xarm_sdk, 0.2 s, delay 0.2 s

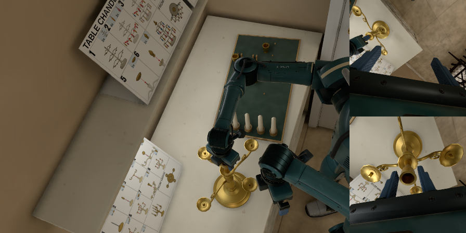R 496 -112 296, 0 0 -100, -58 81 0, 42. L 398 122 582, 0 0 -100, 0 100 0, 110. Base. Camera 525 443 1626, 7 -52 -85, -95 22 -21
right.set_servo_cartesian([496.0, -112.3, 296.1, -180.0, 0.3, -144.5])
right.set_gripper_position(325)
left.set_servo_cartesian([398.3, 121.9, 581.6, -179.9, 0.0, -179.9])
left.set_gripper_position(850)
base.move(0.0, 0.0, 0.0)

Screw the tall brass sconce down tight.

right.set_servo_cartesian([495.9, -112.1, 296.1, -179.7, 0.0, -138.3])
right.set_gripper_position(0)
left.set_servo_cartesian([398.4, 122.1, 581.6, -180.0, 0.0, -179.9])
base.move(-0.1, 0.0, 0.0)
